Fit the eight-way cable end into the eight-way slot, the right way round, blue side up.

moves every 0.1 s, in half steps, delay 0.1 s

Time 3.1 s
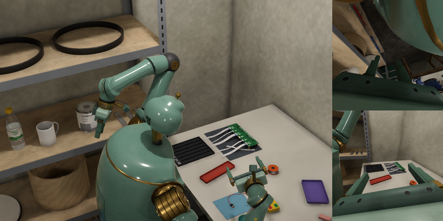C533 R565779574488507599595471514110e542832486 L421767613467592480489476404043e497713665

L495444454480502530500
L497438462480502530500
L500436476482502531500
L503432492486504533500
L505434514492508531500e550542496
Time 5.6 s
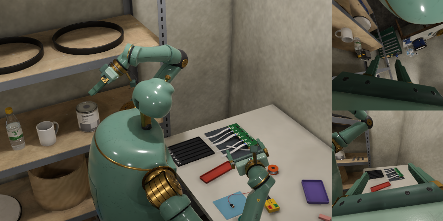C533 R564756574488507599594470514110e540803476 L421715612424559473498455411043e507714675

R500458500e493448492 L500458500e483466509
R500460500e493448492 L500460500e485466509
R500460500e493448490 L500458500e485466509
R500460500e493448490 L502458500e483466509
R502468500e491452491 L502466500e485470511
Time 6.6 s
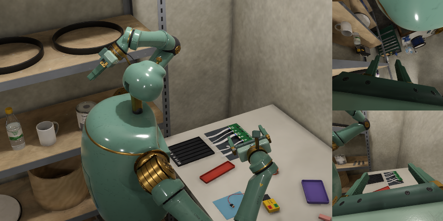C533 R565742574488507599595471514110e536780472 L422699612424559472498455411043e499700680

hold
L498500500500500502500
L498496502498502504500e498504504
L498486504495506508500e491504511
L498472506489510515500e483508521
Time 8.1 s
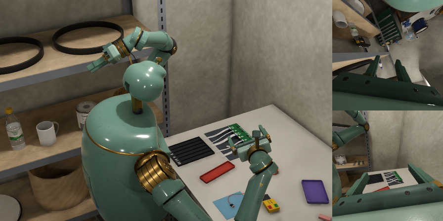C533 R565741574488507599595471514110e536780472 L422691614413543475497445417043e495703685

Le554516464
Le574522445
Le566520441
Le558518442
Le551514434
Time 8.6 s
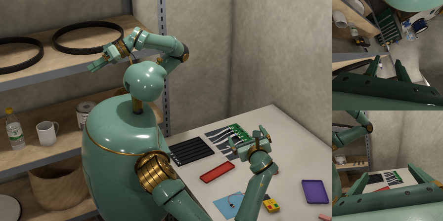C533 R565741574488507599595471514110e536780472 L422691614413543475497445417043e508706675

Le537512453
hold
hold
hold
L504488498494498504500
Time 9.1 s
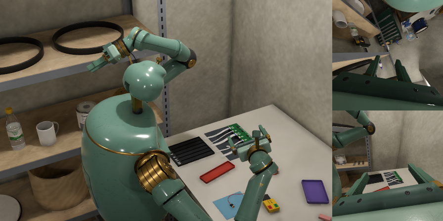C533 R565741574488507599595471514110e536780472 L422691614413543475497445417043e515709666

L514474493491498511500
L526462492485498517500
L533454490481498521500e520540495
L541448489480496524500
L547444489478494526500
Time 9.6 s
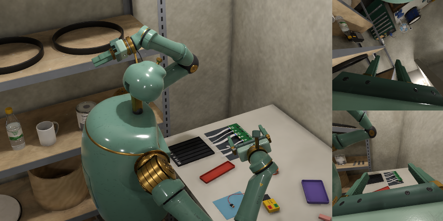C533 R565741574488507599595471514110e536780472 L428682612409526468507435424043e518714666

L551446490476494526500
L554450492476494526500
L558452494478492526500
L564454493478490526500
L568456493478490528500
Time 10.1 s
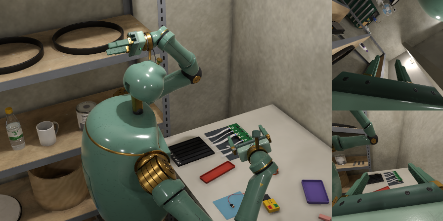C533 R565741574488507599595471514110e536780472 L444668610409495460529424442043e521727666

L570460495478490526500
L572464497478488526500e507550487
L576468497478488526500e505552490
L578472498480488526500e501548492
L582476498480486526500
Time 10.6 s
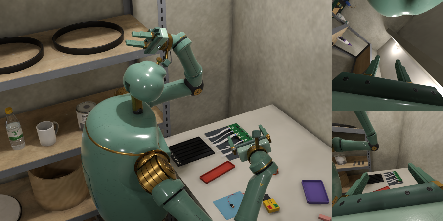C533 R565741574488507599595471514110e536780472 L465658609418464455554424463043e523740664

L584482498480484526500
L586486500480484526500
L586490500482484525500
L588494500482482525500
L590500502482482525500
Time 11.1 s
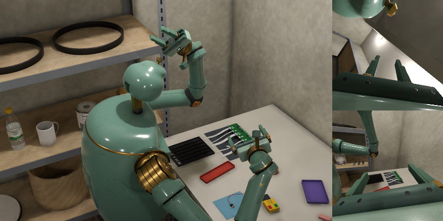C533 R565741574488507599595471514110e536780472 L490654609437438453575435486043e522754661

L592506501484480523500
L590510500486480523500
L590516502486480525500e490548479
L588522502486478525500
L588524502488478525500
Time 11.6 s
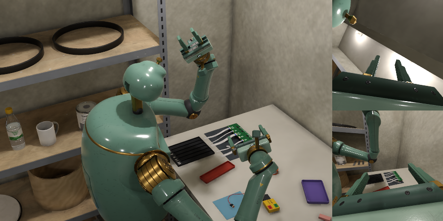C533 R565741574488507599595471514110e536780472 L516657610463419455588454511043e520767657

L588530502488476525500
L586536502490476525500
L584540500490476523500
L582544500492476523500
L580548500494474525500
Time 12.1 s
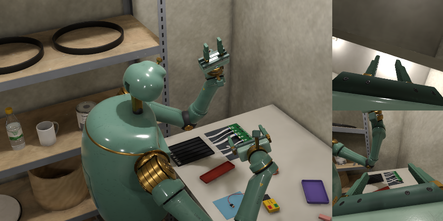C533 R565741574488507599595471514110e536780472 L540667611493409460591477536043e515779652

L578552500494474525500
L574556501496474522500
L570560499498472522500
L566560499498472524500
L562562500500474524500
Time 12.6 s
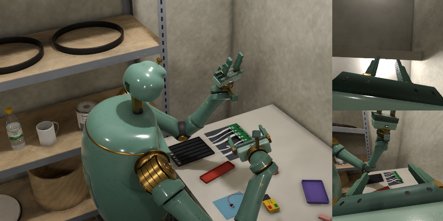C533 R565741574488507599595471514110e536780472 L562683611523409466581499559043e509790646

L558564500502474522500
L556568500502472522500
L552568500504472522500
L548566499506472522500
L544566499508472522500
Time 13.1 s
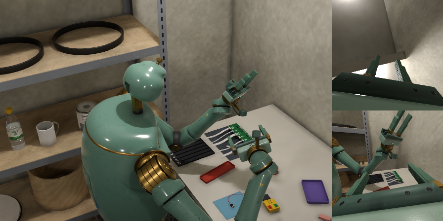C533 R565741574488507599595471514110e536780472 L578702611550417474561512578043e502798640

L540566501508472522500
L536566501510474521500
L532564500512474521500
L530562502512474521500
L526560502511474519500
